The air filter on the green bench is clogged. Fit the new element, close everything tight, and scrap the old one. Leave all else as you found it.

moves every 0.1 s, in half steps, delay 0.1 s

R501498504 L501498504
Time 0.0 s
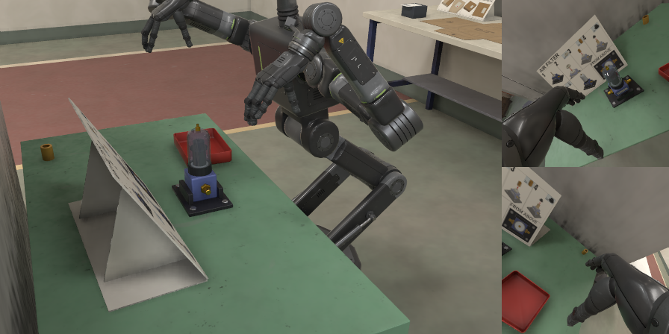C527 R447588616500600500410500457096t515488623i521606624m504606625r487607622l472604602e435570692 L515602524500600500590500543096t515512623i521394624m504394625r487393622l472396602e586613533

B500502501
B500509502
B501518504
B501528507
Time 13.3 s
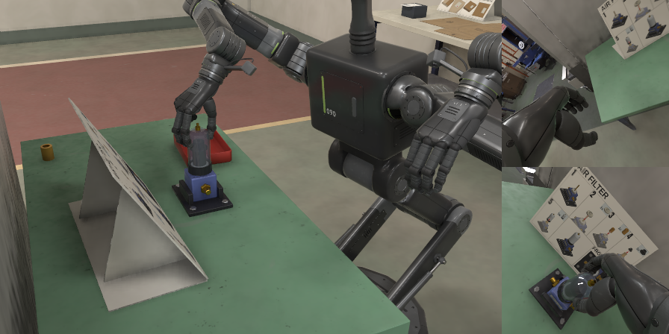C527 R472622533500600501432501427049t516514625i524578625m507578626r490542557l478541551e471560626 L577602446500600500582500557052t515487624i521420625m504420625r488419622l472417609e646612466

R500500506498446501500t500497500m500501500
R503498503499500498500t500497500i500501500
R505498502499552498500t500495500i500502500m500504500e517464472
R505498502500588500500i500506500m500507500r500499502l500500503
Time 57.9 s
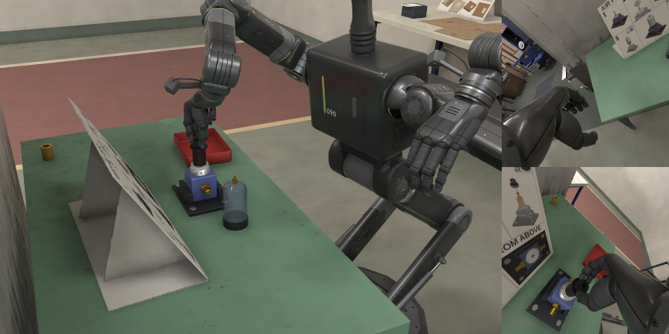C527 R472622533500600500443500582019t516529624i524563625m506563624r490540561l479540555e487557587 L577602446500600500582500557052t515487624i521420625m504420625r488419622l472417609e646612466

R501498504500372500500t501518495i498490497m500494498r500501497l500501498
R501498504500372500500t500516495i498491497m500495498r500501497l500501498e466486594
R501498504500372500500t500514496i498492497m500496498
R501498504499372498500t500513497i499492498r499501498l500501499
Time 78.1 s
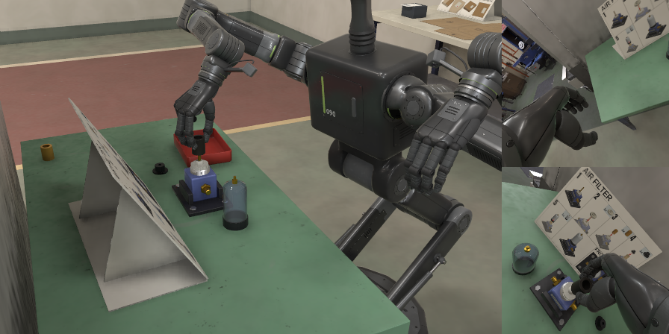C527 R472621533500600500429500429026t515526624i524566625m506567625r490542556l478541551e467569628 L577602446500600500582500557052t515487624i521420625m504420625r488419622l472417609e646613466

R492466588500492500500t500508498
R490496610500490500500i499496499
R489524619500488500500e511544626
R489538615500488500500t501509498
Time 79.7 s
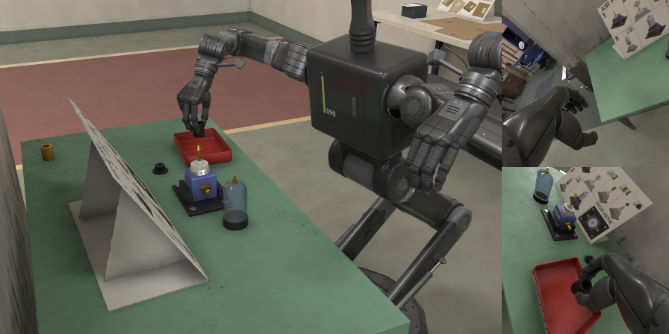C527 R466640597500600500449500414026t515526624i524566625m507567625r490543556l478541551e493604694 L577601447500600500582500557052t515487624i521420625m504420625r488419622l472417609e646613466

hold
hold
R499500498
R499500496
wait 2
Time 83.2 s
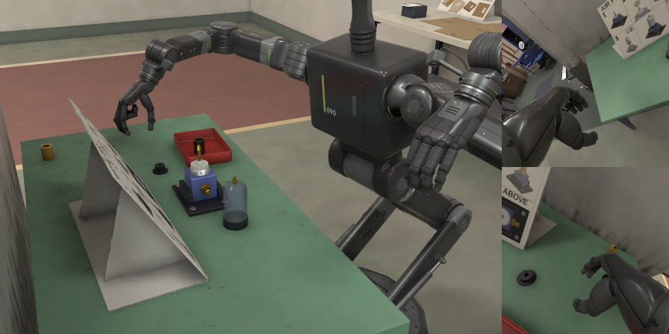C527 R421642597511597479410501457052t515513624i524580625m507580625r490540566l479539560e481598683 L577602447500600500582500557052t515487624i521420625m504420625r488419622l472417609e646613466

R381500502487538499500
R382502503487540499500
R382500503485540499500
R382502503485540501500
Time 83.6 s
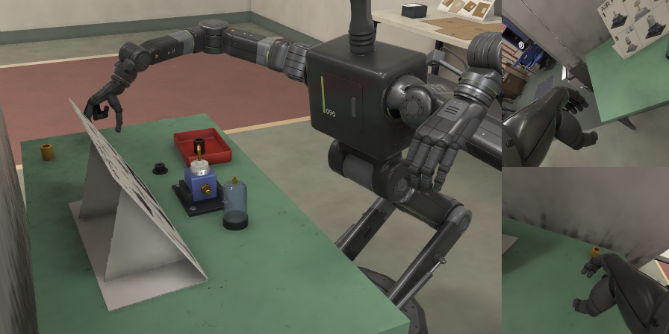C527 R397642596507595468402501481052t515513624i524580625m507580625r490540566l479539560e473595673 L577602447500600500582500557052t515487624i521420625m504420625r488419622l472417609e646613466

R383500501486538503500
R383502501486538503500
R386500502486538503500
R403500502489534504500
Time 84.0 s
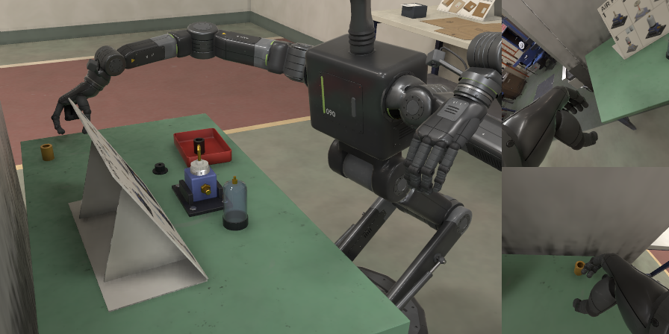C527 R374642596498591458400501506052t515513624i524580625m507580625r490540566l479539560e466595659 L577601446500600500582500557052t515487624i521420625m504420625r488419622l472417609e646613466

R428500501491526503500
R460500502
R484498502499506503500
hold
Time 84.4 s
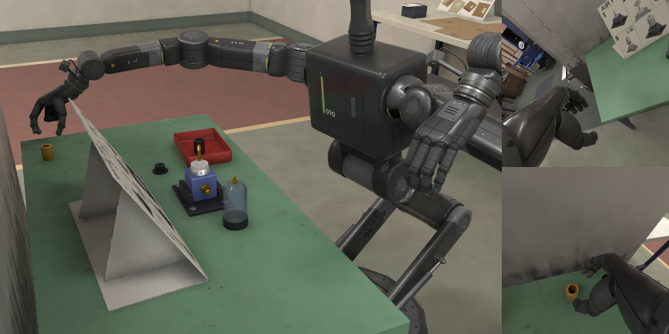C527 R359643596490588453403501523052t515513624i524580625m507580625r490540566l479539560e461598644 L577602446500600500582500557052t515487624i521420625m504420625r488419622l472417609e646613466

hold
hold
hold
hold
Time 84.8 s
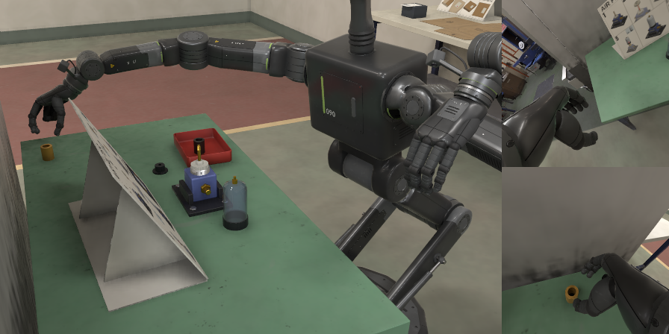C527 R358642596488588454403500524052t515513624i524580625m507580625r490540566l479539560e461598643 L577602446500600500582500557052t515487624i521420625m504420625r488419622l472417609e646613466

hold
R503498503
hold
R503498503
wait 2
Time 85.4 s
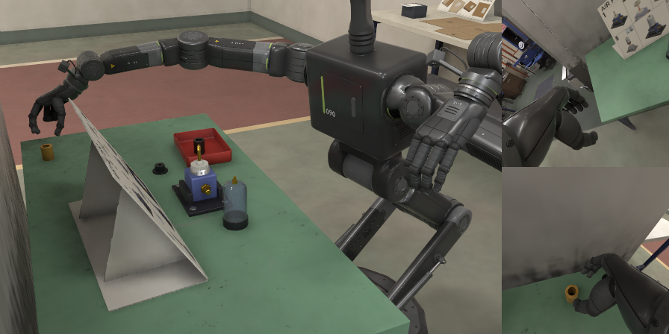C527 R359643596488588454403500524052t515513624i524580625m507580625r490540566l479539560e461598644 L577602446500600500582500557052t515487624i521420625m504420625r488419622l472417609e646613466

hold
R507510495
R510526488
R508540480
R501542478t500503500i500497500m500497500
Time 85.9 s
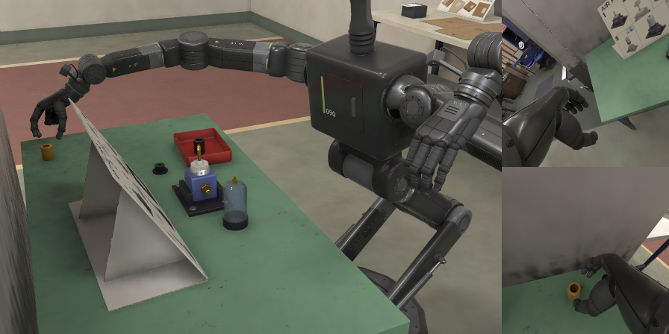C527 R360646595488588454403500524052t515513624i524580625m507580625r490540566l479539560e461598644 L577602446500600500582500557052t515487624i521420625m504420625r488419622l472417609e646613466

R498540477t500509500i500491500m500491500
R497534480t500512500i500488500m500488500
R498520490t500511500i500489500m500489500
Rt500503500i500494500m500494500
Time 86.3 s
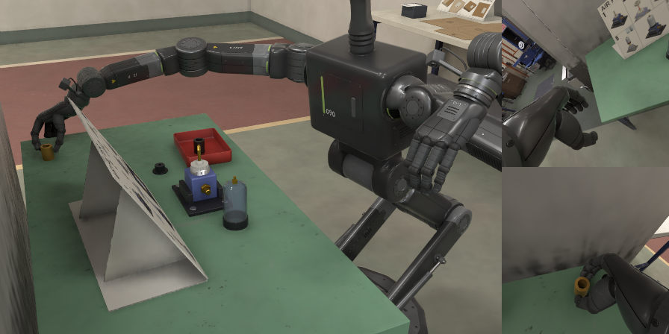C527 R359654590489588454403500524033t515522624i524570626m507571625r490540566l479539560e460602640 L577602446500600500582500557052t515487624i521420625m504420625r488419622l472417609e646613466

Rt500503500m500499500
Rt501508498i499496499m499496498r500500499l500500499
Rt502517496i499492498m499492497r500500497l500500497
Rt502519494i499491497m499490496l501500497
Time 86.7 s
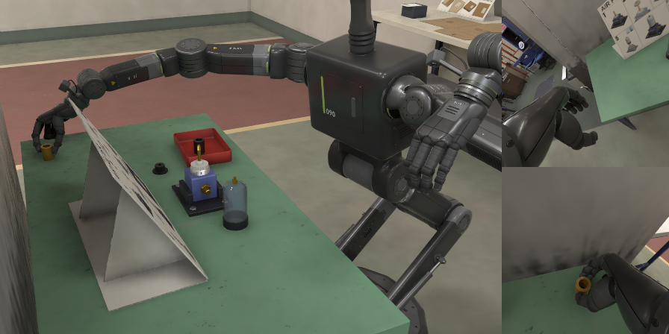C527 R359654590488588454403500524027t515525624i524567626m506568625r490540565l478539559e460603640 L577602446500600500582500557052t515487624i521420625m504420625r488419622l472417609e646613466

Rt501516495m500492497r500500497
R502486506t501516496i499491498m500491498r500500497l501501498
R506466517t500515496m500492498l501500498
R513438529i498492498r500500497l500500498e508462538
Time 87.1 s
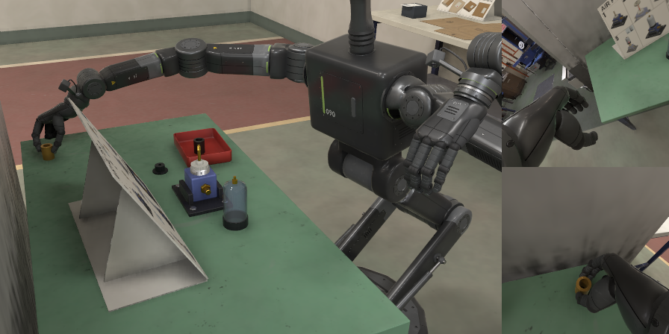C527 R359653591488588454403500524025t515526624i524566625m506567625r490540561l479540556e460603640 L577602446500600500582500557052t515487624i521420625m504420625r488419622l472417609e646613466

R524412536500498500500t501514497i498493498r500500497l500500498
R544412520500492500500t501512497i499494498m500493497l500500498
R570434489500484500500t501511498m500494498r500501498l500501498
R591458458499476498500t501510498i500495499m500495498r500501498l500501498
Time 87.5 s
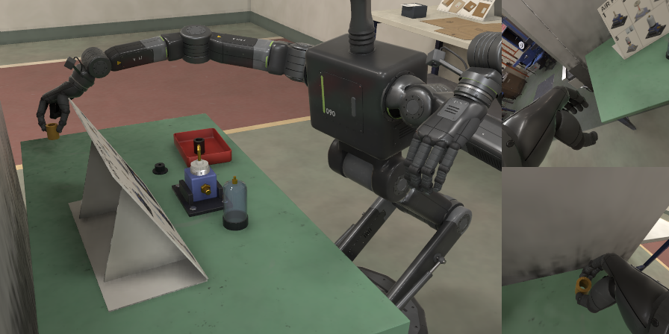C527 R365639595490588454402500521026t515525624i524565625m506566625r490540558l479540553e462595649 L577601447500600500582500557052t515487624i521420625m504420625r488419622l472417609e646613466

R599468444499474498500i499496499
R600468442499472498500t501510498r499501499l500501499
R602468441500472500500l500501499
R600468442500472500500t501509498m500496499r500502499e515486529
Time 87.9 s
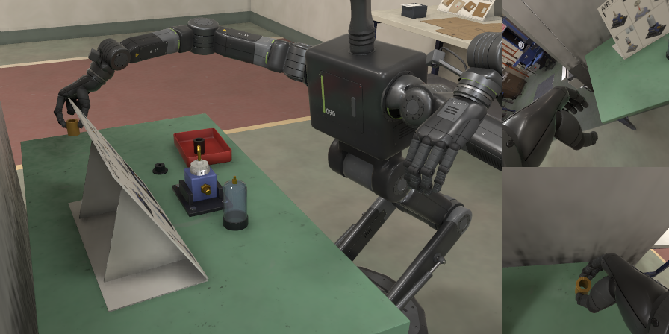C527 R383633585498588453400500505026t515525624i524565625m506566625r490541557l478541552e467591660 L577602446500600500582500557052t515487624i521420625m504420625r488419622l472417609e646613466

R602470441500472500500e512486521
R599470444499472498500e512488515
R600470442499472498500e508490510
R600470442499472498500e504492505
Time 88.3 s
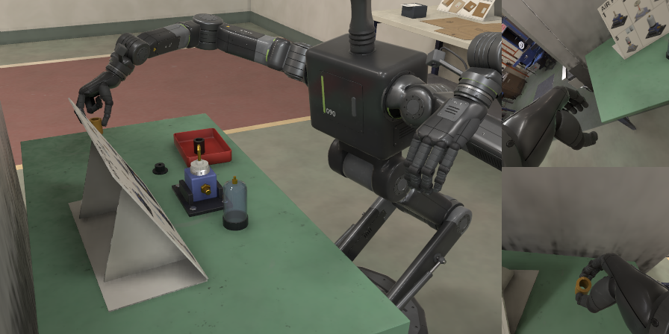C527 R403627574506588453401500487026t515525624i523565625m506567626r490543556l478542551e469589665 L577602446500600500582500557052t515487624i521420625m504420625r488419622l472417609e646613466

R598472442499472498500e502490499
R598470442498472501500e500488496
R598470442500474500500e498484490
R600470442500474500500e496482484
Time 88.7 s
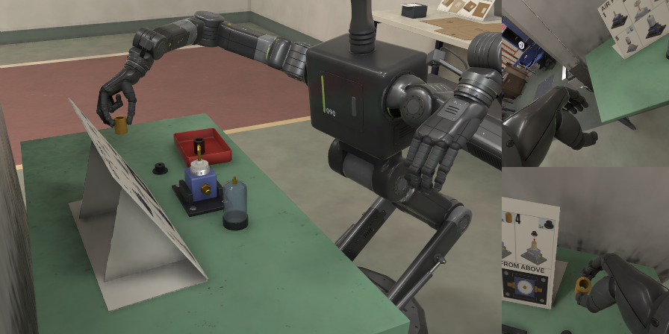C527 R422622563514588455405499469026t515525624i523566625m506567626r490543556l478542551e470587665 L577602446500600500582500557052t515487624i521420625m504420625r488419622l472417609e646613466

R600468442499472498500e494482477
R600470442499472498500e492482473
R598472442499472498500e493476469
R596472443500474500500
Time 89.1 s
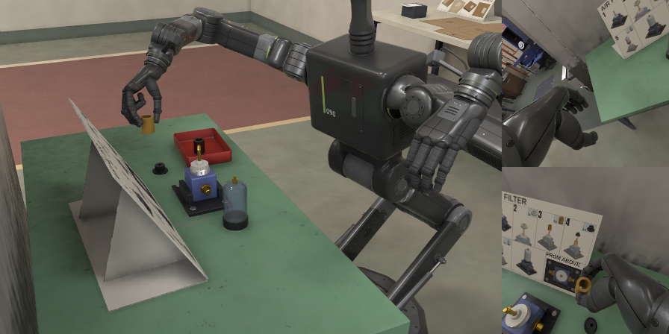C527 R441617551523588458412500453026t515525624i523566625m506567626r490543556l478542551e469583662 L577602446500600500582500557052t515487624i521420625m504420625r488419622l472417609e646613466

R600474442500474500500
R601480443500474500500
R601486443499472498500
R586498451497476499500
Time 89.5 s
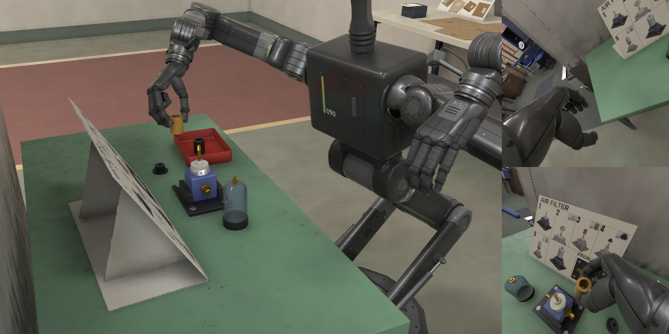C527 R461613540529588463421500438026t515525624i523566625m506567626r490543556l478542551e467579654 L577602446500600500582500557052t515487624i521420625m504420625r488419622l472417609e646613466

R563514464497480499500e493492464
R535520480500488500500
R513512495500494500500
hold
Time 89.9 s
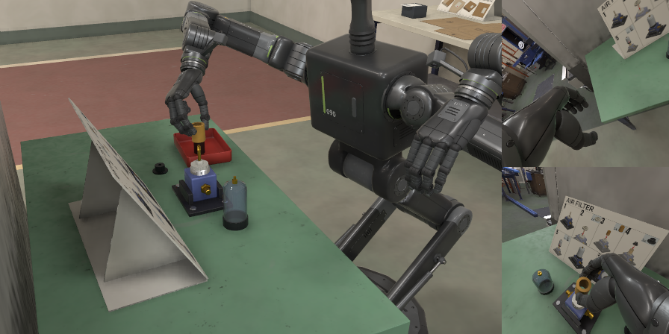C527 R472615533534588467429500429026t515525624i523566625m506567626r490543556l478542551e466577647 L577602446500600500582500557052t515487624i521420625m504420625r488419622l472417609e646613466

hold
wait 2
R501498502
R501500502
R497516503
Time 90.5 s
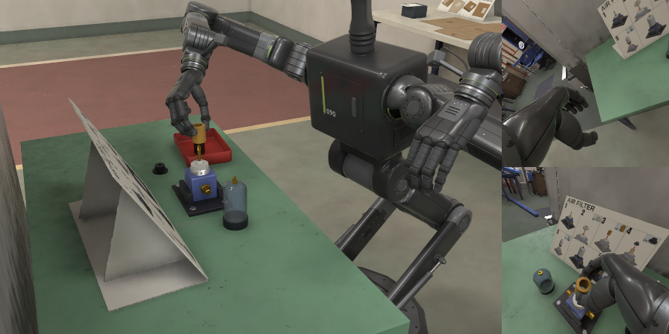C527 R472616533534588466429500429026t515525624i523566625m506567626r490543556l478542551e466577647 L577602446500600500582500557052t515487624i521420625m504420625r488419622l472417609e646613466

R496534506
R496552506
R498558505
R499548503
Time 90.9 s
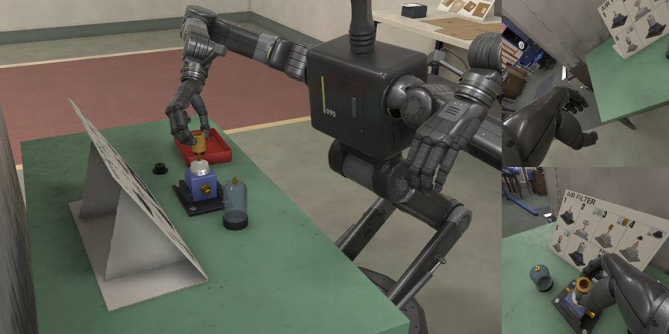C527 R471623534534588466429500429026t515525624i523566625m506567626r490543556l478542551e465579647 L577602446500600500582500557052t515487624i521420625m504420625r488419622l472417609e646613466

R501532502
R501520502
R501516504
R500510504
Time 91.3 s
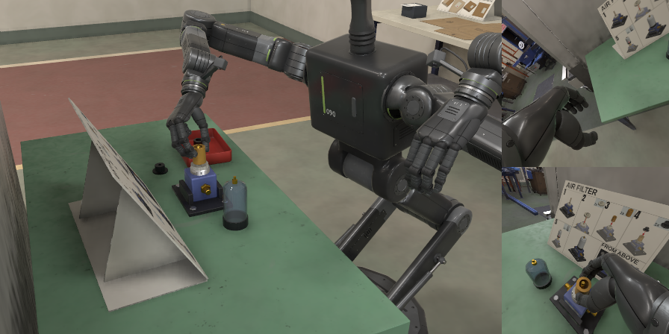C527 R472630534534588466429500429026t515525624i523566625m506567626r490543556l478542551e464583646 L577602446500600500582500557052t515487624i521420625m504420625r488419622l472417609e646613466

hold
Rt500510498i500496499m500495498
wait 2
Rt500505499i499498499m500497499
R499498503t500499500i499500500m500500501
Ri500501500m500501500
Rt500498500i500502500m500502500
Rt500498500i500502500m500502500
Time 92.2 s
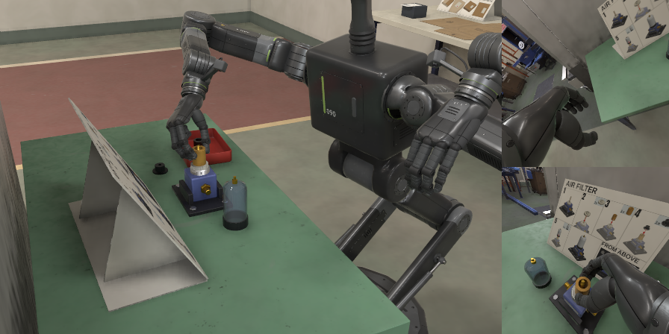C527 R471631534534588466429500429029t515523624i524567625m507568626r490543556l478542551e464584647 L577602446500600500582500557052t515487624i521420625m504420625r488419622l472417609e646613466

R501494502t500497500i500503500m500503500
R495476508t500492500i500509500m500509500r500500503l500499503
R487456518t500494500r500499504e510482515
R473434531501500502500r500498507l501498506e516476530
R461428544504502505500
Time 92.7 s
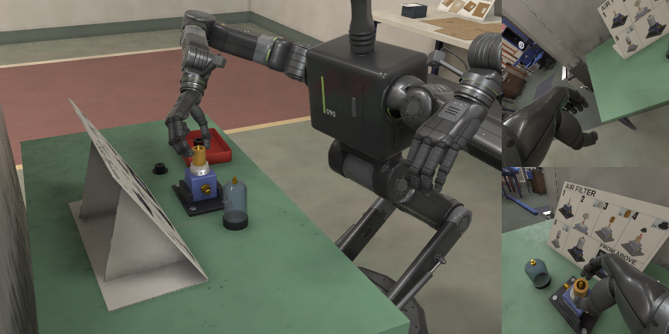C527 R470627535534588466429500429043t515517624i524575625m507576625r490542558l478541553e464582648 L577602446500600500582500557052t515487624i521420625m504420625r488419622l472417609e646613466

R448454562511510511500r499500504l500500503
R442496575519516516500r500500502l500500502
R442540575524518519500r500500502l500500502
R447564569527520520500
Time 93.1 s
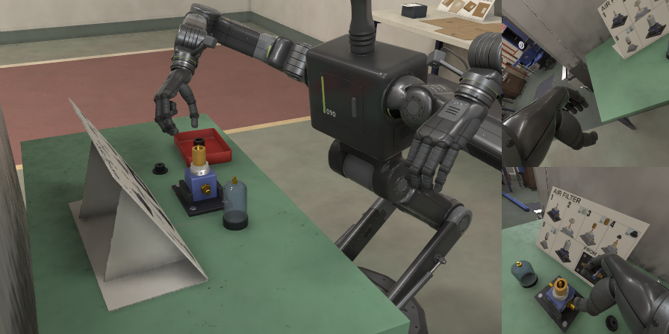C527 R461619545526592470426500433046t515516624i524577625m507578625r490541564l478540558e468580656 L577602446500600500582500557052t515487624i521420625m504420625r488419622l472417609e646613466

R450576561527520520500e504506516
R454578560526520518500r500499501
R453576558526518518500
R455576557525518516500
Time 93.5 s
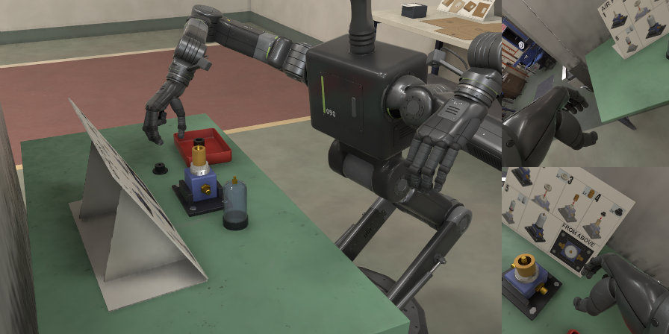C527 R450633558511598484417500444046t515516624i524577625m507578625r490541565l479540559e468582660 L577602446500600500582500557052t515487624i521420625m504420625r488419622l472417609e646613466

R461564549523516515500
R469548537517512511500
R482526521511506507500
hold
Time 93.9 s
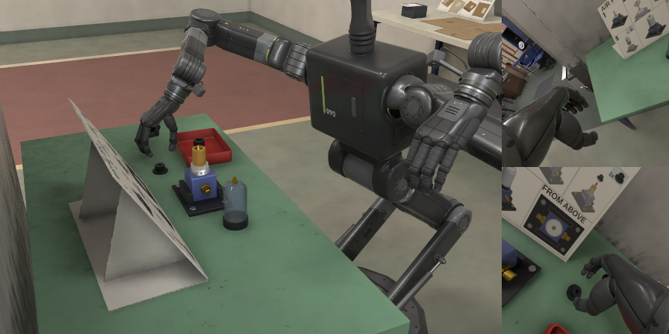C527 R442645568501600498412500452046t515516624i524577625m507578625r490540566l479540559e468585659 L577602446500600500582500557052t515487624i521420625m504420625r488419622l472417609e646613466

hold
hold
R501510504
R501524508t500503500i500497500m500497500
